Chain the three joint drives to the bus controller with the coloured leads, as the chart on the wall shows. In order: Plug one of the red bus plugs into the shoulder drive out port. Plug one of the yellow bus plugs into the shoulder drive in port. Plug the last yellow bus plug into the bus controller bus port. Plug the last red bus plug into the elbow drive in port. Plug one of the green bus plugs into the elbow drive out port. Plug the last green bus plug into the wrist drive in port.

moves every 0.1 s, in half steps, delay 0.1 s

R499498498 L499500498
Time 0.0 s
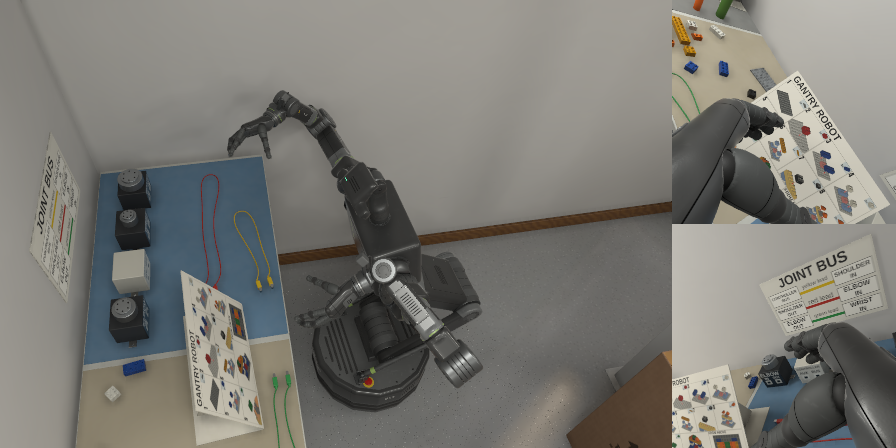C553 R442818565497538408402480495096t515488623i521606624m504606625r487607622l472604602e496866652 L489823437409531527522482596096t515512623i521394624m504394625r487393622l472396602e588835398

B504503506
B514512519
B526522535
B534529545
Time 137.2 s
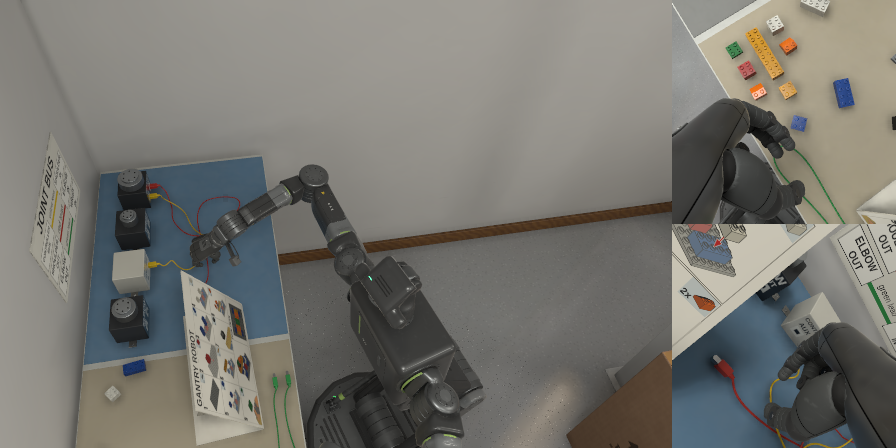C553 R408874498496597523405503468015t515526624i515567625m506544575r490541566l478539560e491833547 L482852331463576553500443582031t515476624i523430625m506430625r490459566l479461560e567822290

R497500497 L497500497
hold
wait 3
R502498496
hold
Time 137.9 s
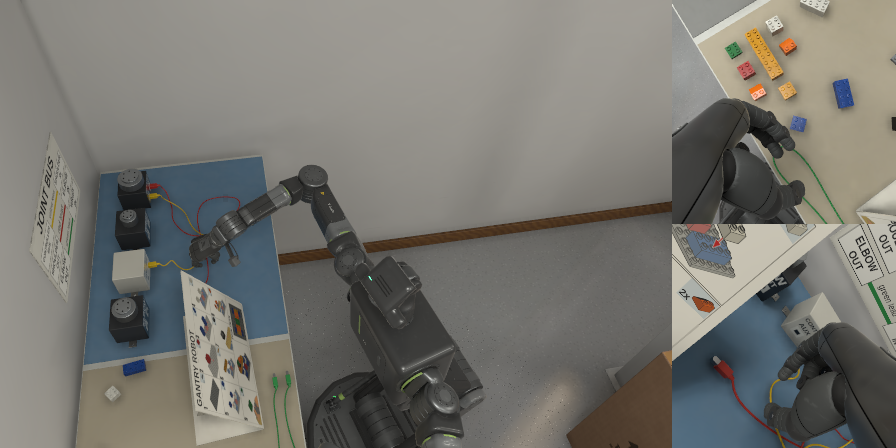C553 R408874498496597523405503469015t515526624i515567625m506544575r490541566l478539560e491833547 L482852330463576553500443582031t515476624i523430625m506430625r490459566l479461560e567822290

R499498493 B500499499
R499498490500498500500 B499497498
R498500488 B499496498
R500500487 B499496498
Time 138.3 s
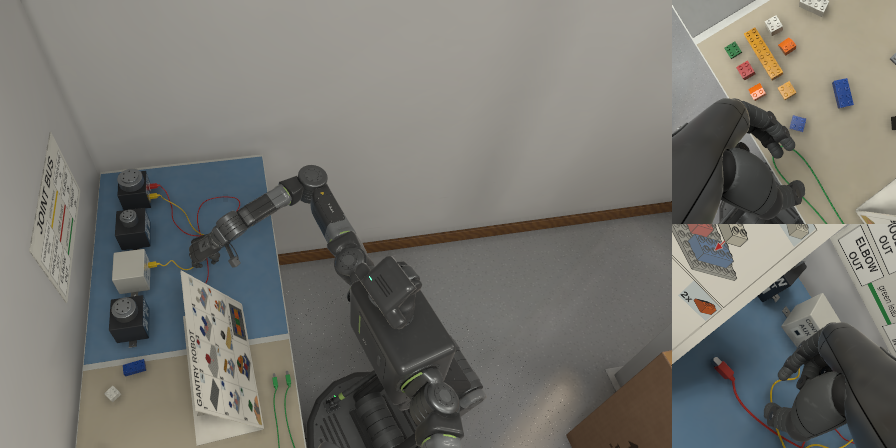C553 R408874497496597523405503468015t515526624i515567625m506544575r490541566l478539560e490834548 L481852331463576553500443582031t515476624i523430625m506430625r490459566l479461560e566822291

R500498484 B499496498
R499498480 B498495497
R499498477500498500500 B498494496
R499498477 B498493496
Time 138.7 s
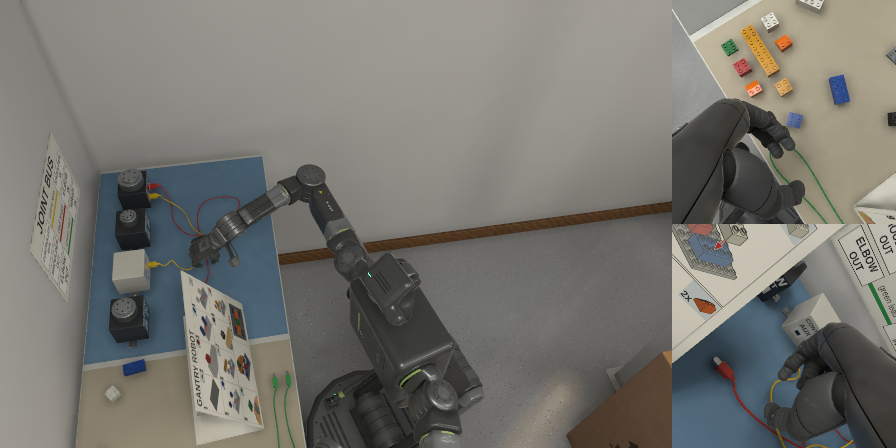C553 R408874497496597522405503469015t515526624i515567625m506544575r490541566l478539560e488835549 L481852333463576553501443582031t515476624i523430625m506430625r490459566l479461560e565822293

R498498476500498500500 B498492496
R497500471500498500500 B497492495
R499500467 B497491494
R499498464500498500500 B497491494
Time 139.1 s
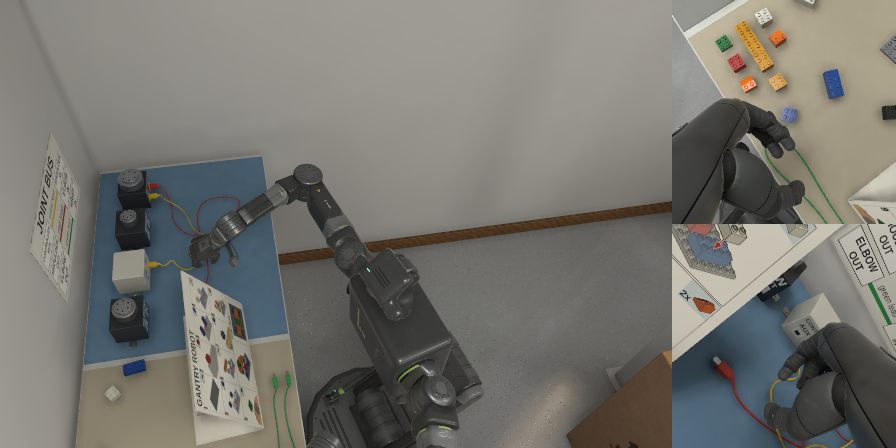C553 R408874497496597522405503468015t515526624i515567625m506544575r490541566l478539560e486837551 L479852338464576554502443582031t515476624i523430625m506430625r490459566l479461560e563822296

R498496463500496500500 B497490494
R498498460 B497489494
R498498460500496500500e470504483 B497488493
R498500460 B496488493
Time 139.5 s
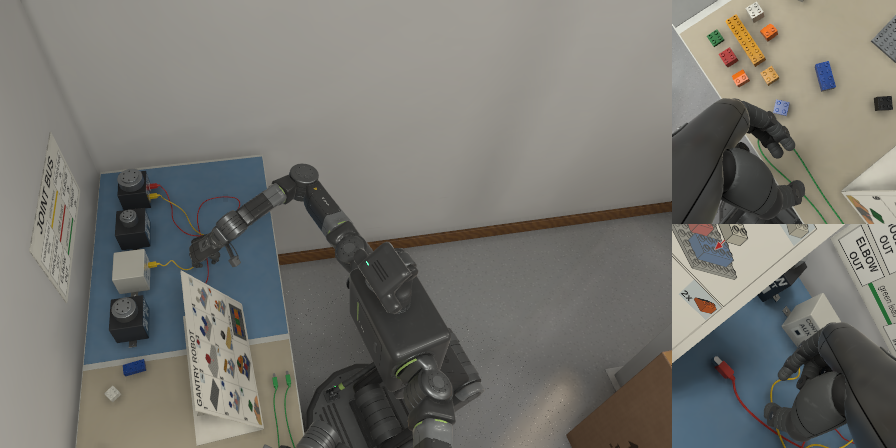C553 R408874497496597522405503468015t515526624i515567625m506544575r490541566l478539560e482839554 L477852343465576554503443582031t515476624i523430625m506430625r490459566l479461560e560822300

R495498457500496500500 B496488493
R500500453 B496487492
R497498453500496500500 B496486492
R497498450 B495486492
